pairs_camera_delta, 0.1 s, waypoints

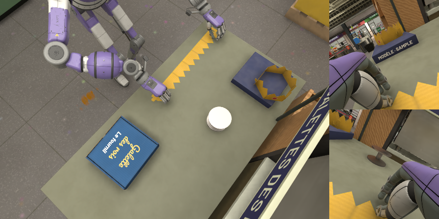R 5 -66 1078, 36 42 83, 71 46 -54, 13, tips 15 33 124, 21 60 125, 4 61 126, -13 61 122. L 270 -386 1187, 22 60 77, -77 -38 52, 12, tips 15 -34 124, 21 -60 126, 4 -60 125, -12 -61 121. Base. Camera 1018, 0 -32 -95

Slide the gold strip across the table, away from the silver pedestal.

R: position x=-29 y=-21 z=+10 rotation rx=+0.4 ry=-1.5 rz=-2.9 grip=+6 thumb thumb_x=-1 thumb_y=-6 thumb_z=+1 index index_x=+0 index_y=+0 index_z=+0 middle middle_x=+0 middle_y=+0 middle_z=+0 | L: position x=-22 y=-17 z=+8 rotation rx=+0.5 ry=+0.3 rz=+0.9 grip=+6 thumb thumb_x=-2 thumb_y=+5 thumb_z=+1 index index_x=+0 index_y=+0 index_z=+0 middle middle_x=+0 middle_y=+0 middle_z=+0 ring ring_x=+0 ring_y=+0 ring_z=+0 | base forward=+0 left=-1 turn_left=+0.0
